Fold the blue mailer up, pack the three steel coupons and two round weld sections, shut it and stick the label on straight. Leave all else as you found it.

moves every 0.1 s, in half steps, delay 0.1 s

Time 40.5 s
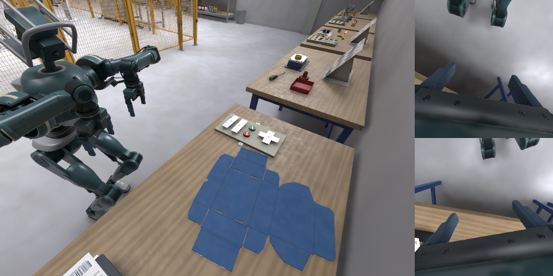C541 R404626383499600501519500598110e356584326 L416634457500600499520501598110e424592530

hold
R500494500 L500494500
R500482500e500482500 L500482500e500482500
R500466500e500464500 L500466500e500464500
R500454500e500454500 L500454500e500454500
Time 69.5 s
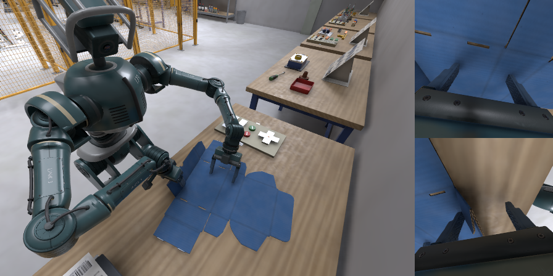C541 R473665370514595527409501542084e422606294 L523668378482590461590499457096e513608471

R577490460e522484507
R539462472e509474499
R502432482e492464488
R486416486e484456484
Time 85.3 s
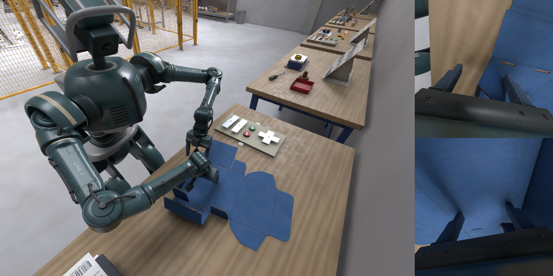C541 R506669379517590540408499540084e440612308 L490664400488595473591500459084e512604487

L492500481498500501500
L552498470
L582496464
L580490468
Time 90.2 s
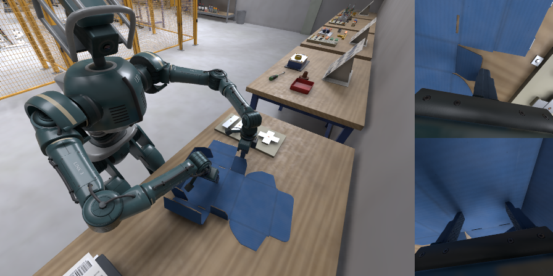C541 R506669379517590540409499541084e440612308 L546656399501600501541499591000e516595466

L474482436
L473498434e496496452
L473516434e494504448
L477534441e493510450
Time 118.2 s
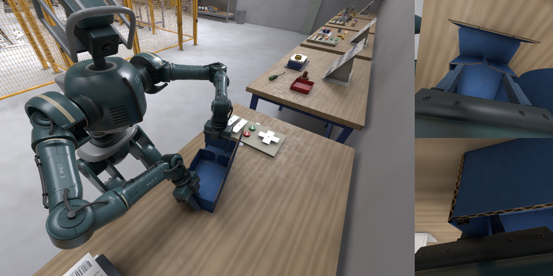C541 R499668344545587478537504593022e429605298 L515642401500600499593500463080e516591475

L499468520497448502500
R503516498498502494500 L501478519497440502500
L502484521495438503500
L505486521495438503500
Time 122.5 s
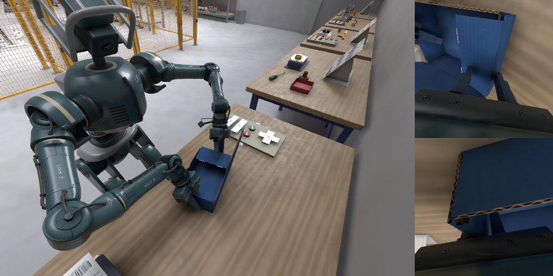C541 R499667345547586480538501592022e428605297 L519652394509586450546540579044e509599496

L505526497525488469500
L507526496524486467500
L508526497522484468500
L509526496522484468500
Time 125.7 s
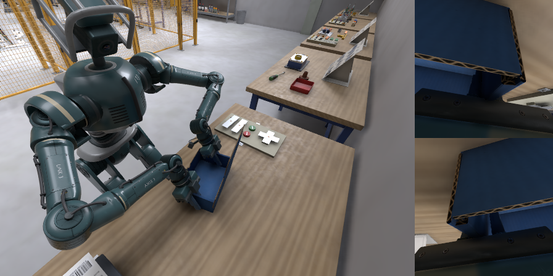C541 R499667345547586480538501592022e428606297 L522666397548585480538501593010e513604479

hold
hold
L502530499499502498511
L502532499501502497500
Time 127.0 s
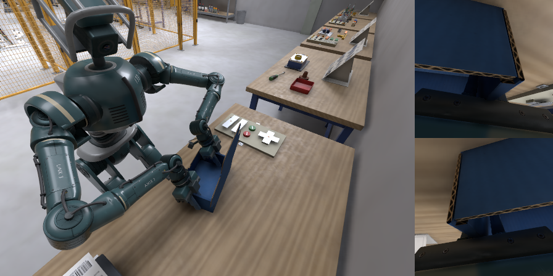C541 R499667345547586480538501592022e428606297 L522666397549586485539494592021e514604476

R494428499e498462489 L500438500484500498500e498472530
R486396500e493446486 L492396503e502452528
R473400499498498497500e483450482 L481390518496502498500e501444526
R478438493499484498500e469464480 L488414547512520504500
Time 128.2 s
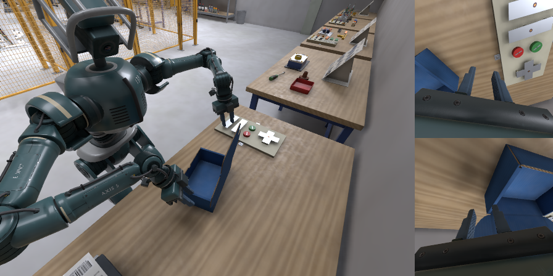C541 R492644337553585505488501599034e406592286 L532633433521598497591481538034e504584508

R492498477502462499500 L601484550536556514500
R492498477502462499500 L601486550536556514500
R492498477500462500500 L602484552537556516500
R492496477499462498500 L604484551537556516500
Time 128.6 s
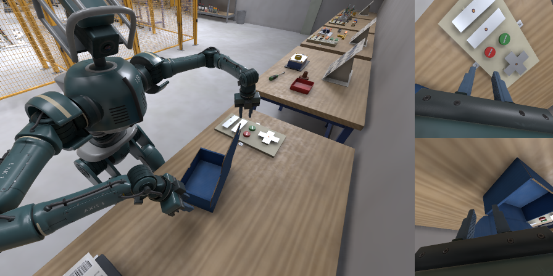C541 R490643331549584523458500591034e396591285 L557629445512598519599491487034e509580497

R492496477499462498500 L597486548535552513500
R492496477500462500500 L559490530523534506500
R490496478500462500500 L522496512
R490496478501462497500
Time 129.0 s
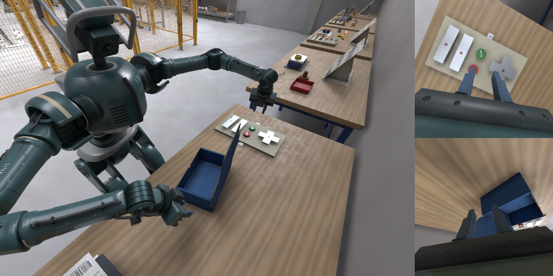C541 R488642327543584534437500578034e393591285 L570627452512594531592501462034e512579489

R492496477501462497500
R492498477500462500500
R493496478500462500500e517494500 L500500500500500500500
R490496478500462500500e516498502 L500500500
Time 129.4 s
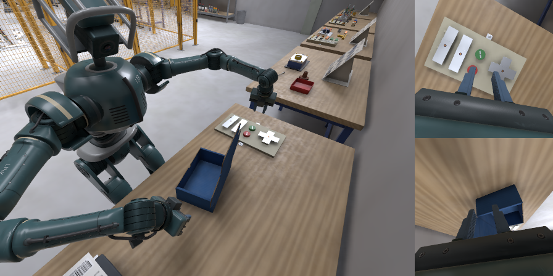C541 R486641321531583547416501554034e394592285 L570627452513594532592501462034e512579489

R491496480499464498500e516502502
R494500487500478500500
R499500496500492500500
hold
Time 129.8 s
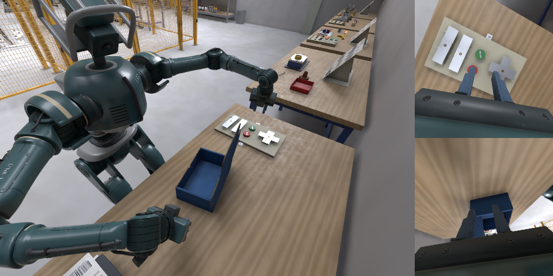C541 R485640318523582552408501539034e397592285 L570627452513594532592501462034e512579489

hold
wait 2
R498502501
hold
R497502499
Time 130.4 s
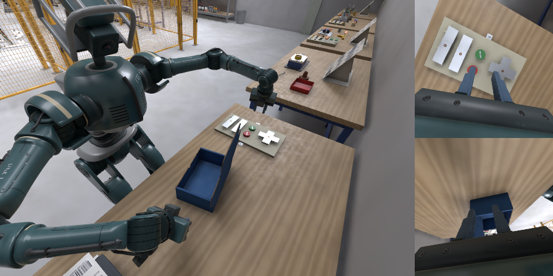C541 R485640319523583552408501539034e397592285 L570627452513594532592500462034e512579489

hold
hold
hold
L509514499493474497522
L517528496487448495500
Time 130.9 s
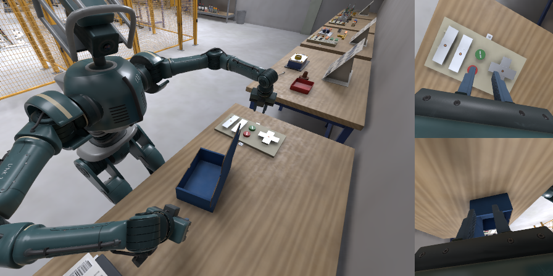C541 R484640319523583551408501539034e396592285 L570627452513594532592501462034e512579489

L520534494484438494500
L520530494484438494500e508514476
L518530495484440494500e507508478
L518530495486440493500e503516486
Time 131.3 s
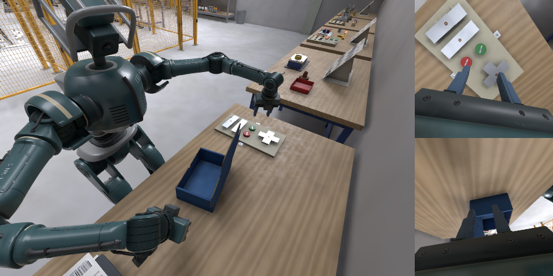C541 R484640319523583551408501539034e396593285 L575634450502597523599495509056e514582483

L519532497486438493500e504520485
L519532497484438494500e502520489
L519532497484440494500e500518493
L520530494484440491500
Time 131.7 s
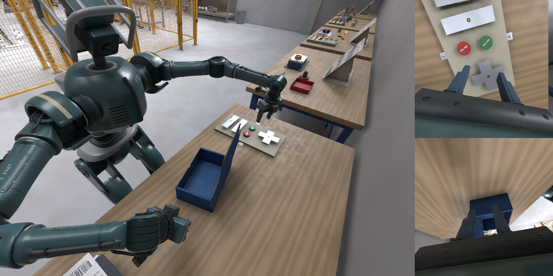C541 R484640319523583551408501539034e396592285 L578640450498599513587495549056e515586480

L520532494486438493500
L518528495484442494500
L511518498491464497500
hold
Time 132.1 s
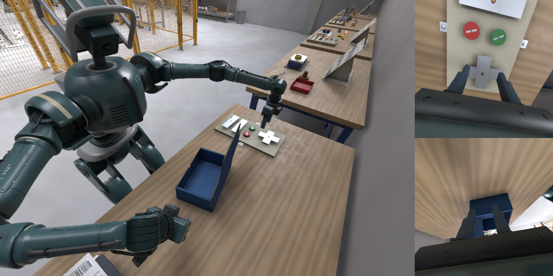C541 R484640318523583551408501539034e396592285 L583646448499600501557500582056e515590479

hold
R500500500
L501500502
hold
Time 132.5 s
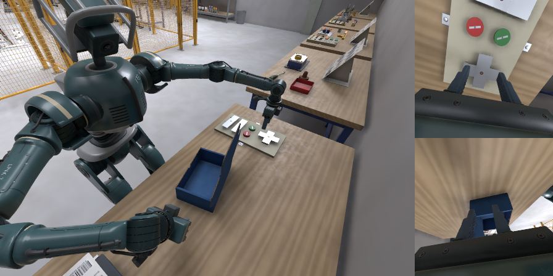C541 R484640319523583551408501539034e396592285 L583647448499600500552501585056e515590479

L500520500
L499558503
L501580504499502498500
L501578502
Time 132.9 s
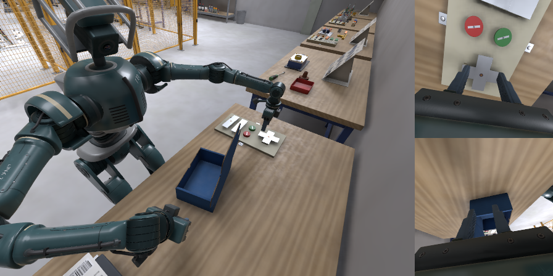C541 R484640319523583552408501539034e396592285 L583653449500600500552500585056e515593479

L500552500
L500524500500500500500
hold
hold
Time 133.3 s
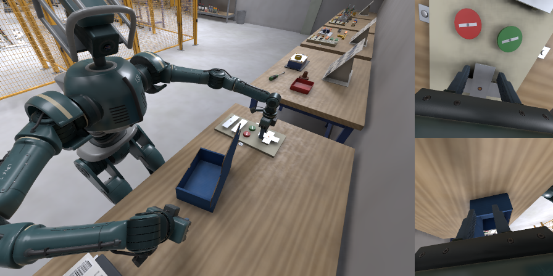C541 R484640319523583551408501539034e396592285 L583664449500600499553501585056e515599477

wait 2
L500498500
hold
L498498501
hold
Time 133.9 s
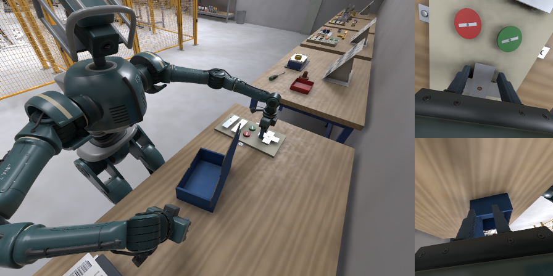C541 R484640319523583551408501539034e396592285 L583664449500600499553500585056e515599477

hold
hold
L502500499500500500460
L502500499500500500460
L499500498500500500460
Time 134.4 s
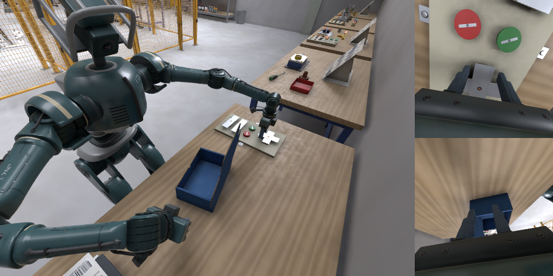C541 R484640319523583551408501539034e396592285 L583664449500600499553500585050e515599477

L499500498500500500460
L500500500500500500462
hold
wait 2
L500454500e501472512
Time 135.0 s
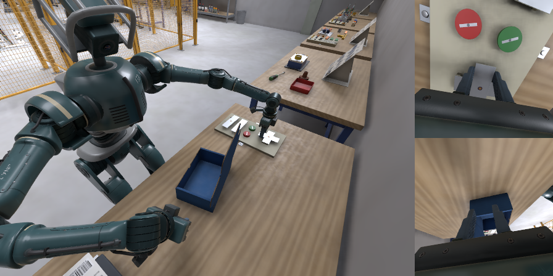C541 R484640319523583551408501539034e396592285 L583664449500600499553501585037e515599478

L494412499e503452522
L474400491
L449422481500498500500
L423454472500496500500
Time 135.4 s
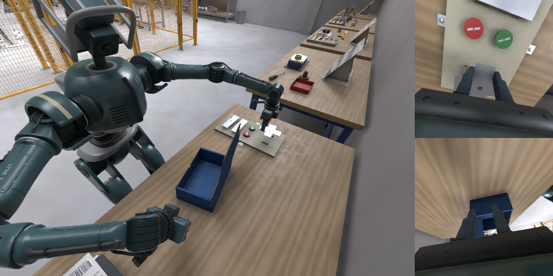C541 R484640319523583552408501539034e396592285 L581650448500600500553500585037e514591483

L406480464498496501500
L398494463498496501500
L397498461499496503500e485496542
L397498461499496503500e487494531
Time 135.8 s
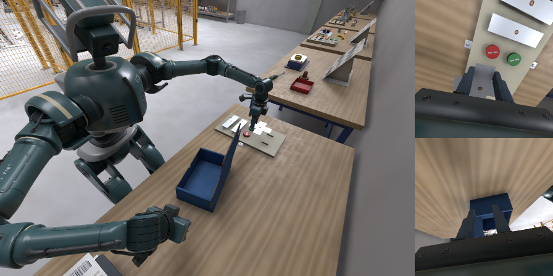C541 R484640319523583552408501539034e397592285 L559643441501600500550500586037e509588498

L397498461498496501500e488498522
L397498461498496501500e491498516
L397496461498496501500
L399496457500496500500
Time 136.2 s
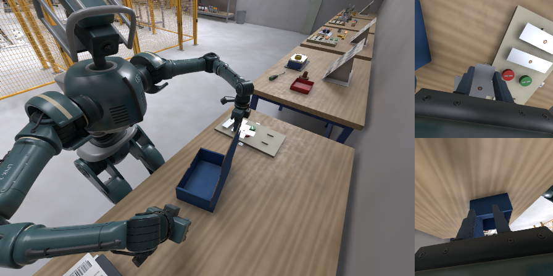C541 R484640319523583552408501539034e397592285 L540643434500600500548500588037e508588501

L403498452500496500500
L415500434498496501500
L428500418499496503500e530498434
L444500405501496502500e531494417
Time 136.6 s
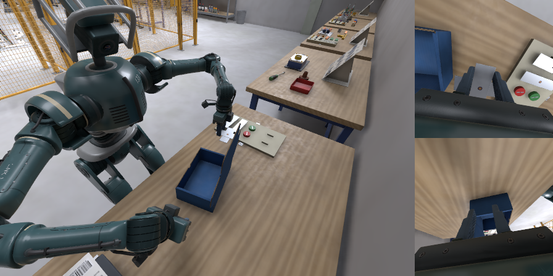C541 R484640319523583551408501539034e397592285 L517642421500600500545500589037e511588493

L455500400500496500500e528496399
L458502398497496499500e521502399
L461500399497496499500e514502399
L461502399e506502395
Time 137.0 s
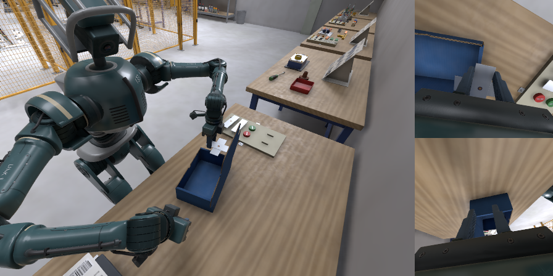C541 R484640319523583551408501539034e397592285 L508642402500600500543500590037e515587477

L460502397499498498500e498498393
L459502400499496498500
L461504403499496498500
L468524413
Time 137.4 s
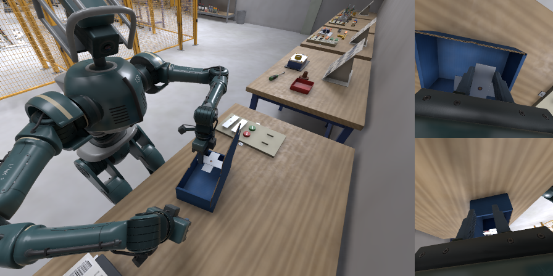C541 R484640319523583551408501539034e397593285 L498643378500600500540500592037e514588448

L475550427497498499500
L491578458
L503596486e491544482
L507590500
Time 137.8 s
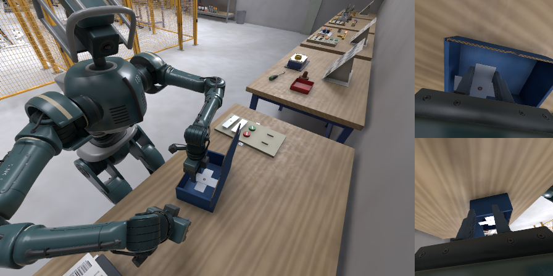C541 R484640318523583551408501539034e396592285 L494656365500600500538500592037e510596437

L503570501
L501540502
hold
hold
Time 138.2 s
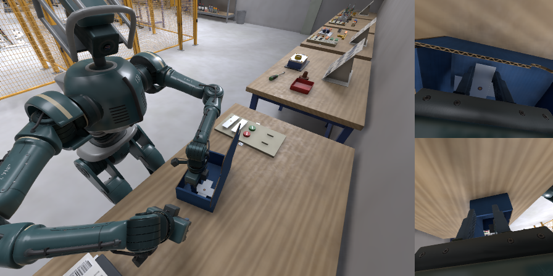C541 R484640319523583551408501539034e396592285 L495668365500600499539501592037e510601437

hold
L500500500500500500515
hold
hold
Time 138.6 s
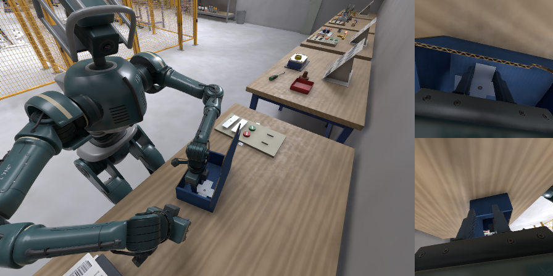C541 R484640319523583552408501539034e396592285 L495668365500600499538501592043e510601437

hold
L500492500
L500454500
L498412501
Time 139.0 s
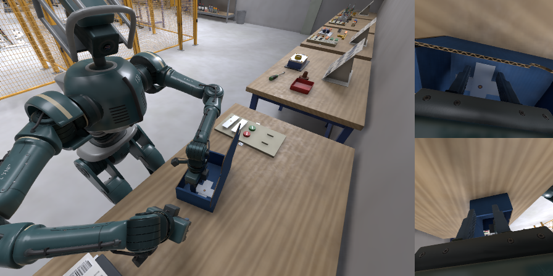C541 R484640319523583552408501539034e396592285 L495667365500600499538501592052e510601438

L497394507e509440506
L500400517
L513432549
L527466580
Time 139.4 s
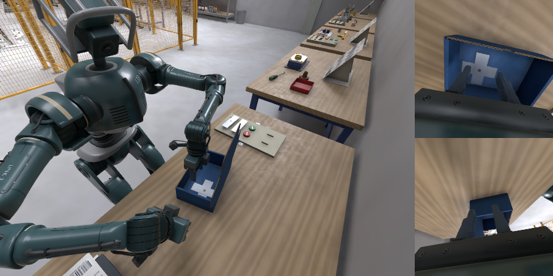C541 R484640318523582552408501539034e396593285 L495644370500600499539501592052e513588443

L538488600
L539496601
L539498601
L539500601e498494605
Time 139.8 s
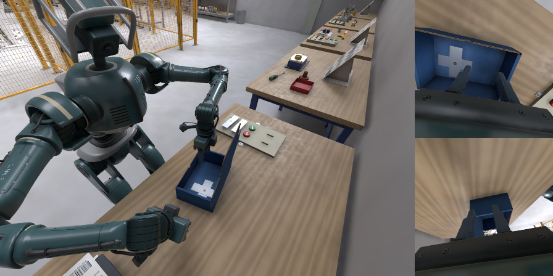C541 R484640319523582552408501539034e396593285 L504642391500600498539501592052e516588466

L542500602
L541500600
L541500600
L544498598501500502500
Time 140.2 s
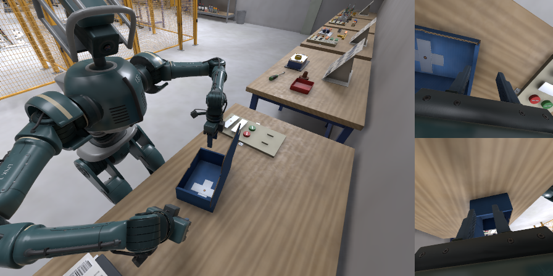C541 R484640319523583552408501539034e396592285 L513642413501600498539501592052e513588489

L555500593
L565504586
L576508577503498501500e476498550
L583508567e482498531
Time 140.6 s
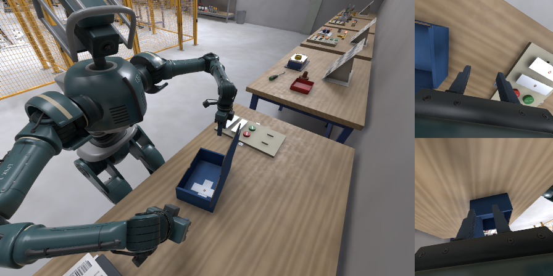C541 R484640319523583552408501539034e396592285 L525643430500600499539501592052e507589502

L587508562e489500519
L588510563e492502513
L588508563e496500508
L587508562
